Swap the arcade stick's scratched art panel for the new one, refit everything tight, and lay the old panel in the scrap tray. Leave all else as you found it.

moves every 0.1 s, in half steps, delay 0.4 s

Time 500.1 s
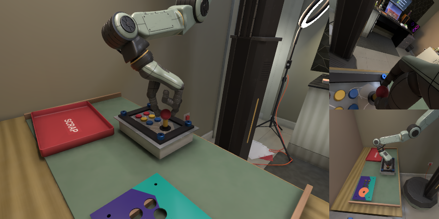C524 R503559381500600500599501510015t521532648i520579650m508554576r486552567e525482438

R500500498502502500500t498515497i503484496
R500500498502506498500t499506499i501493499
R500500498502514498500t500499500i499500500
R500500498502524500500i499500500
R500500500502542500500t500499500i500500499
R500500502500560500500t500499500i500500499
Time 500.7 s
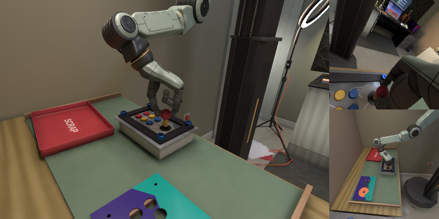C524 R503559381499600499600501509016t521532648i521579650m508554576r486552567e525482439

R500500502500574500500t500498500i500502500
R500500502500584498500t500496500i499504500
R500500502498588500500i499504500
R502502502500586500500t500498500m500499502r500499502
R502502500500584500500t499500500m500499506r500498506
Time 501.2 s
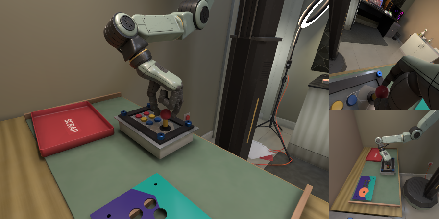C524 R503559381499600500593501463020t521529649i520582650m508554576r486552567e530492451

R502502500498578500500m500500507
R502502502498572500500t499500500m500500507r500499506
R500502502500570502500m500501505r500499506
R500502500500566502500m500500503r500499506
R502502500500560502500m500500503r500499504
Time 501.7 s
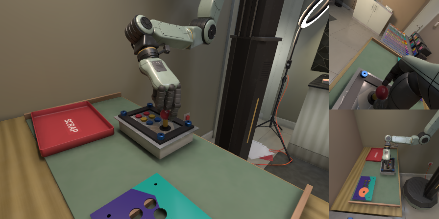C524 R503559381500600500537500407024t520527649i519586650m508553581r487550572e546504469

R500502500500556502500r500499502
R500502500500554500500m500500502
R502502500502554500500m500500502
R502502500502556502500
R500502500500556502500
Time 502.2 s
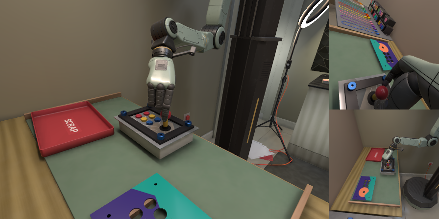C524 R503559381500600500481500402024t520527648i519586650m508553586r487549579e558508479

R500500500500554500500m500499501
R500500500500554500500
R500500500500556500500
R500500498502558500500
R502502498502560500500
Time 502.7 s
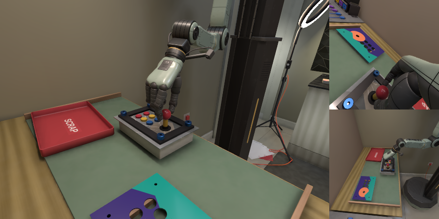C524 R503559381500600500430500429024t520527648i519586650m508553589r487548580e562509481

R502502500502564500500
R500500500502568500500
R500498498500570500500
R500500500502576500500
R500502500502582500500
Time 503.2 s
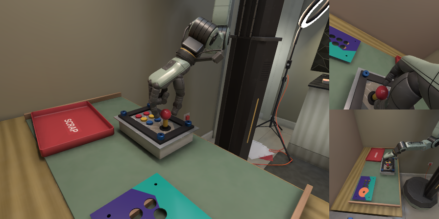C524 R503559381500600500402500479024t520527648i519586650m508552589r487548580e561508473

R500500498502580500500
R500500500502572498500
R500500500502554498500
R500498500502526498500
hold
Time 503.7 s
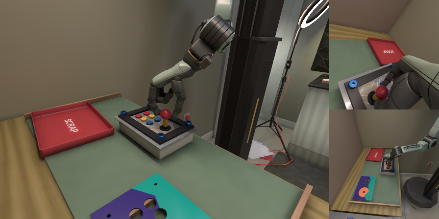C524 R503559381499600499413500550024t520527648i519586650m508552589r487548580e557501452

hold
hold
R500502500500498500500t500503500i501496500
R500502500500496500500t500504500i501494500
R500500500500492500500t500504500
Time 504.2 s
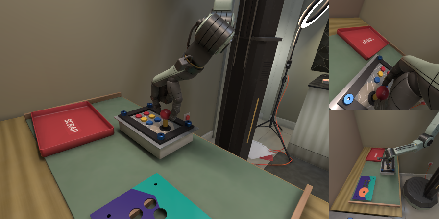C524 R503559381500600500428500570024t520527648i519586650m508552589r487548580e554496444

R500498500500488500500t499504500i500495500
R502498500500480500500t499503500i500495500
R502500500500466500500t500499500i500499500
R500502500500446500500t500504499i501493498m500500499r500500499
R500502500498428500500t501510498i502488497m500500496r500500497
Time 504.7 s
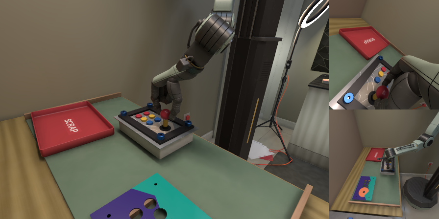C524 R503559381500600500424500565017t520531649i520581650m508552589r487548580e554497446

R500500502498422500500t501515496i503484495r500500496
R502498502500422500500i502485496m500500496
R500500500500424500500i502484496m500500496r500500497
R500498500498430500500m500500496r500500497
R502498502498434500500t500514497m500500496r500500497
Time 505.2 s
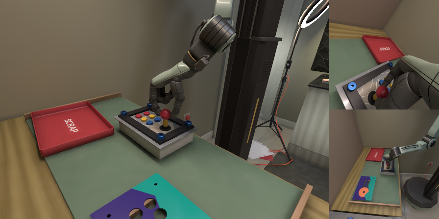C524 R503559381500600500403500523015t520532648i520579650m508552587r487548578e559505462

R500498500498436500500m500500496r500501497
R500498500498442498500m500500496r500501497
R500498500498446498500
R500500502498446500500m500501497r500501497
R500500502498446500500
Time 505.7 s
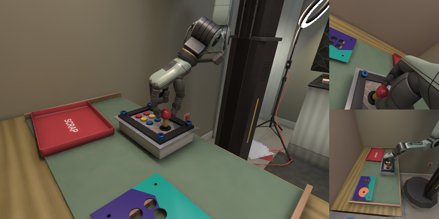C524 R503559381499600501413500450015t520532648i520579650m509552580r487549572e562509478

R500498502500446498500
R500498500500446498500m500501499r500502499
R500500500500446498500
R500500500500446498500
R500498500500442498500
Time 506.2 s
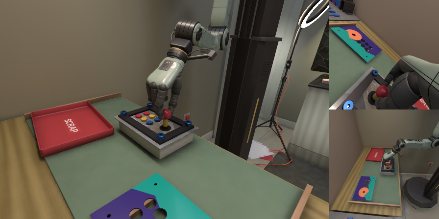C524 R503559381499600500445500416015t520533648i520579650m509553576r487550569e561509481

R500498500500440498500
R500500500500438500500
R500500500500432500500
R500500502500426500500
R498500500502422498500
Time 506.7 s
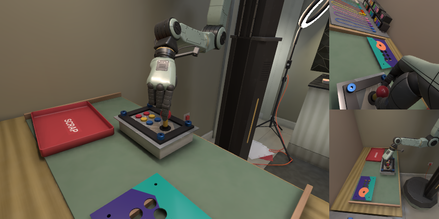C524 R503559381500600500502500400015t519532648i520579650m509554575r487552568e553507476

R498500500502418498500
R500500500500414500500t502515496r500500499
R500498500500412500500
R500498500502412500500
R500500500502418500500
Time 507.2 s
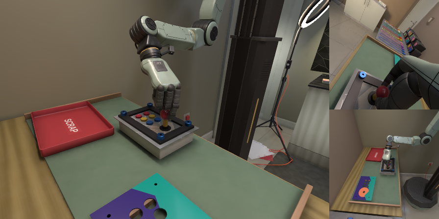C524 R503559381500600500562500421015t520532648i520579650m509554575r487552568e538500462

R500498500502426500500
R500498500502444502500
R500498500502472502500
hold
hold
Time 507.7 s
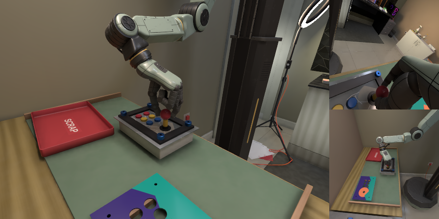C524 R503559381501600499600499497015t520532648i520579650m509554575r487552567e525485442

hold
hold
hold
hold
hold
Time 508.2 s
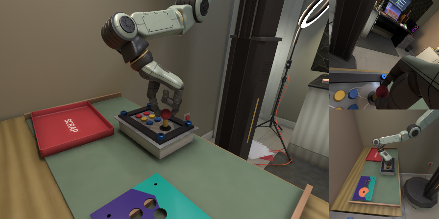C524 R503559381500600500600500509015t520532648i520579650m509554575r487552567e525482438

Rt500509498i501491498
R498498500500504500500t500501500i500498500
R498498500500512500500t500499500i500501500
R500498500500522500500
R500500500500542500500t500499500i500500499
R500500502500562500500t500499500i500501500
R500500502500576500500t500496500i499504500
R500500502498582500500t500495500i499506500m500499506r500498505
R500502502498586500500m500499507r500498506
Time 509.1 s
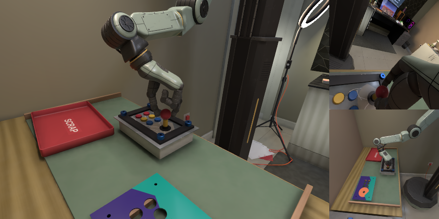C524 R503559381500600500600500490018t520530649i520581650m509554575r487552567e526486443

R500502500500586500500t500499500i500502500m499500507r500499506
R502500500500584502500i500499500m499500507r500499507
R502500500498578502500m500500503r500499506
R502502500498574502500m500500503r500499505
R500502502500570500500m500500503r500499503
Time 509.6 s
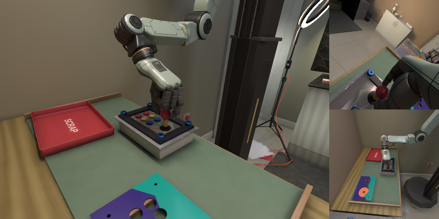C524 R503559381500600501569500428026t520526649i519587650m509553581r487550572e539501463

R500502502500564500500
R500502500500560502500
R500502500500558502500m500500502
R500502500500556502500
R502502500500554502500
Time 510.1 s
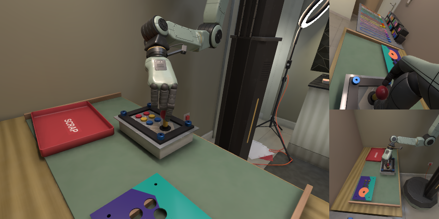C524 R503558381501600500504500400024t520526649i520586650m508553587r487548579e554507476

R502500498500554502500
R500502500500554502500
R500500500500554502500
R500500498500556500500
R500500498500556500500
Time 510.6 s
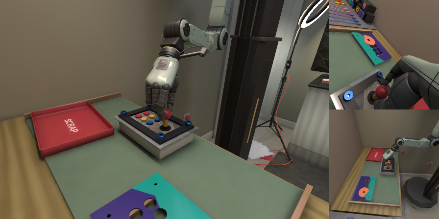C524 R503559381501600500451500413024t520526649i520586650m508553589r487548580e561509481

R500500500500558500500
R502500500502560500500
R500500498502564500500
R500500498502568500500
R500500498500570500500
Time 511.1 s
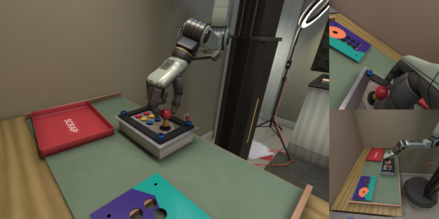C524 R503559381500600499410500456024t520526649i520586650m508553589r487548580e562509478

R500500500500576500500
R500502500502582498500
R500500500502580498500
R502500500502572498500
R502500500502552498500
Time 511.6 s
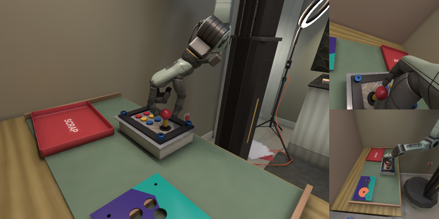C524 R503559381499600499402500521024t520526649i520586650m508553589r487548580e559504462

R500498500502526498500
hold
hold
hold
hold
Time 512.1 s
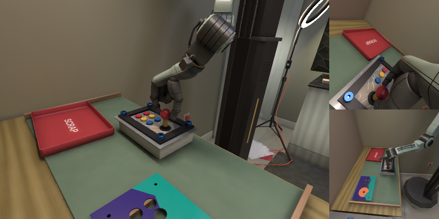C524 R503559381499600499427500569024t520526649i520586650m508553589r487548580e554496445

hold
R500502500
R500502500
hold
hold
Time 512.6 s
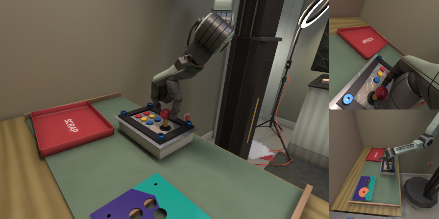C524 R503559381500600500428500570024t520526649i520586650m508553589r487548580e554496445

R500502500500498500500t500503500i501495500
R500500500500496500500t500505500i501494500
R500500500500492500500i501494500
R500500500500490500500t499504500i500494500
R500498500500480500500t499504500i500494500
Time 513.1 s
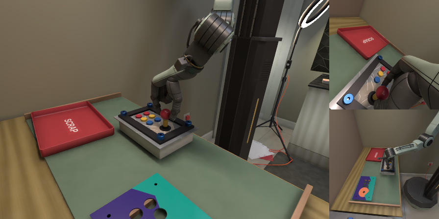C524 R503559381500600500428500569023t520527649i520585650m508553589r487548580e554496445

R500500500500466500500t500502499i500496499
R502500500500446500500t500508498i501490497m500500497r500501497
R502500500498428500500t501514496i502485495m500500496r500500496
R500500500498422500500i503484495
R500498500498420500500t501515497i503484496m500500496r500500497
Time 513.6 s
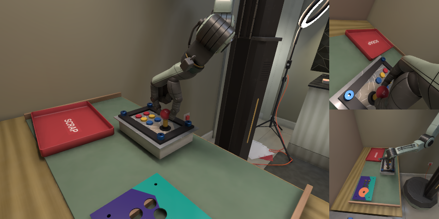C524 R503559380500600500414500551016t520531649i520580651m508553589r487548580e555499449

R502498500498424500500m500500496r500500497
R500498500498430502500r500500497
R500500500498434502500m500500496r500500497
R500500500498438500500m500500496r500501497
R500500500498442498500
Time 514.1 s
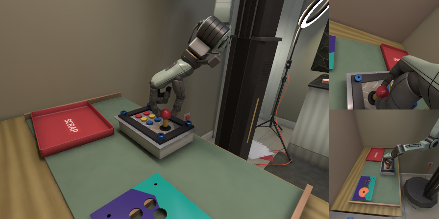C524 R503559381501600501401501487014t520533648i521579650m508553583r487549575e560507470

R500500500498444500500m500500497r500501497
R500500500498446500500
R500500500500446500500m500501498r500501498
R500500500500446500500
R500500500500446500500m500501499r500502499
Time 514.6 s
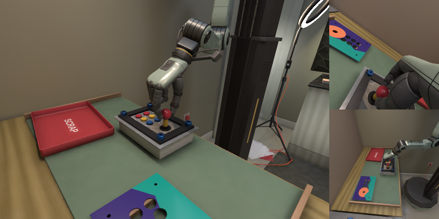C524 R503559381500600500426500433015t520532649i521578650m508553578r487550570e562509480

R500500500500446500500
R500500500500446500500
R500500500500442498500
R498500500500440498500
R498500500500438500500
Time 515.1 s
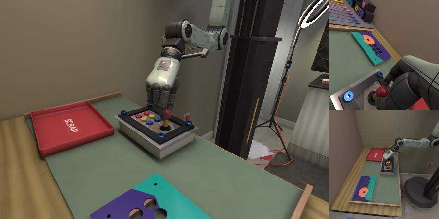C524 R503559381499600500474500403015t520532649i521579650m508554576r487552568e559509480

R500500500500434500500
R500500500500428498500
R500500500502424498500
R500500500502420500500
R500500500500414500500
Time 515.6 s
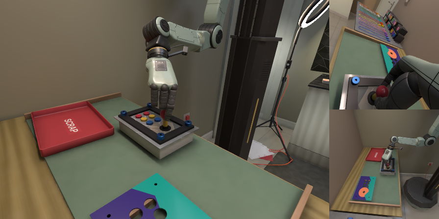C524 R503559381499600500534500406015t520532649i521578650m508554576r487552568e548506472

R498500500502412500500
R498500498502414500500
R500500498502418500500
R500500500502426500500
R500500500502440500500
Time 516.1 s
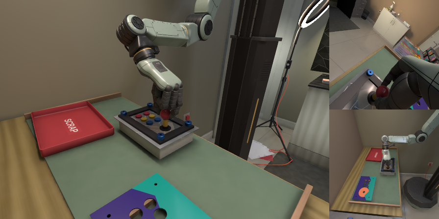C524 R503559381500600499591500459015t521533649i521579650m508554576r487552568e532495454

R500498498502466500500
hold
R500500500502498502500
hold
hold
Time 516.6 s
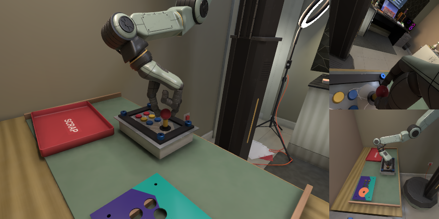C524 R503559381501600499600499509015t521532649i521579650m508554576r487552568e524482438

R500500498500502500500t500510498i501489497
R500500500500506500500t500503499i500497499
R500500500500512500500t500499500i500501500
R500500498500522500500
R500500500500542500500t500499500i500501500
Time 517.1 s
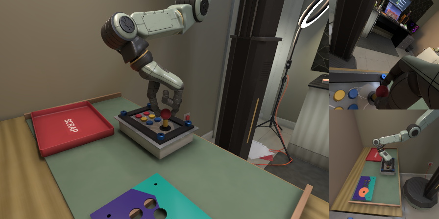C524 R503559381500600500600500510015t521532649i521579650m508554576r487552568e524481438

R500500502500560500500t500499500
R500500502500574500500t500497500i499503500
R500500502500584500500t500494500i499506500m500499504r500498504
R500502502500588500500t500495500i499506499m500498508r500497507
R500502500500586500500t499498500i499503499m500498509r500497508
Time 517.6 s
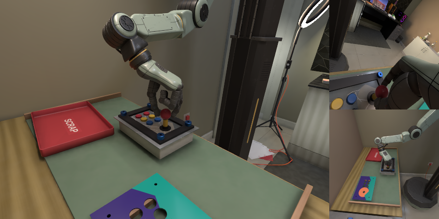C524 R503559380500600500597500477019t520530649i521581651m508554576r487552568e528489447

R502502500498584502500t499501500i499500500m500499508r500499507
R502502502498578502500m500500506r500500505
R502500502500572500500i500499500m500500503
R500500500500570500500m500501502r500500502
R500502500500566502500
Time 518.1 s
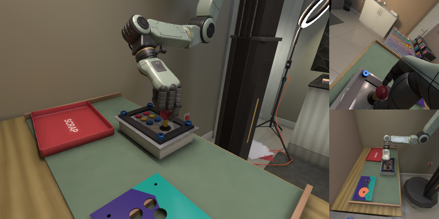C524 R503559380500600500543500410025t520526649i519587650m508552586r487549577e542503466

R500502500500560502500
R500502500500556502500
R500502500500556502500
R500500500500556502500
R500500500500554502500
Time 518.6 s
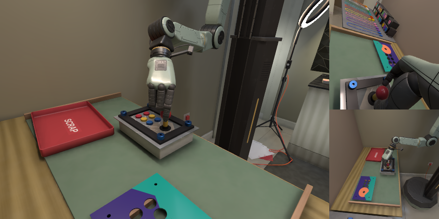C524 R503559381501600500487501401024t520526649i520586650m508552589r487549580e556508478

R502502500500554502500
R502502500500554502500
R500500500500556500500
R500500500500558500500
R500500498502558500500
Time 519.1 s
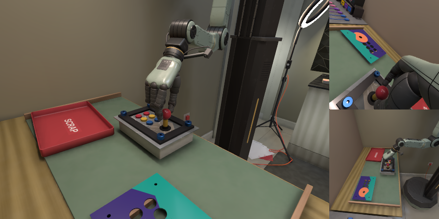C524 R503559381500600500438500422024t520526649i520586650m508553589r487549580e561509481

R500500498502558500500
R500500498500562500500
R502502500500568500500
R500500500502572500500
R500500500502576500500
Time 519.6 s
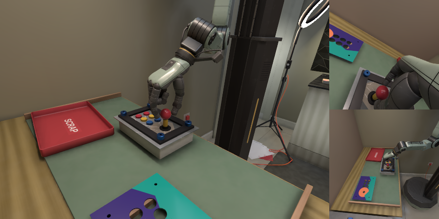C524 R503559381500600500406500466024t520526649i520586650m508553589r487549580e561508475

R500500498502582498500
R500500498502580498500
R500498500502572498500
R500498502502554498500
R500500500502524498500
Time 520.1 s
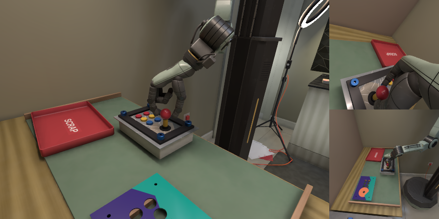C524 R503559380500600499410500544024t520526649i520586650m508553589r487549580e558502457

R500500502502506498500
hold
hold
R500502498500496500500t500504500i500497500
Rt500505500i500495500
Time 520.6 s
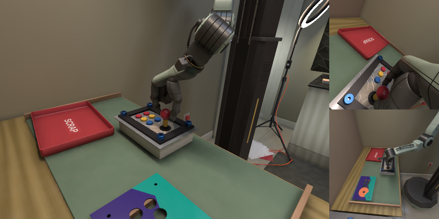C524 R503559381500600500428500570024t520526649i520586650m508553589r487549580e554496444

R502500502500494500500t500505500
R502498502500490500500t500505500i501495500
R500498500500478500500t500505500i501495500
R500500500500466500500t500501500i500499500
R500500502500446500500t500506498i501494498m500500499r500500499
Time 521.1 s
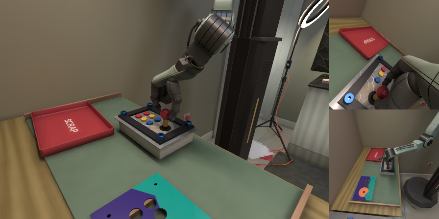C524 R503559381500600500426500567018t520531649i520582650m508553589r487549580e554497445

R500500502500428500500t500511497i501489497m500500496r500500496
R500500502498422500500t500515496i502485496
R500500502498422500500m500500496r500500496
R500498502498424500500t500515496m500500496r500500497
R500498500498430500500m500500496r500500497
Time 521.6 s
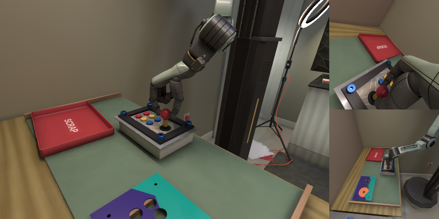C524 R503559381500600501403500524015t520533649i520580650m508553587r487549577e558503457

R500498500498434500500m500500496r500500497
R498498500498436500500m500500496r500501497
R498498500498440500500
R498498500498444500500m500500497r500501497
R498498500498446500500
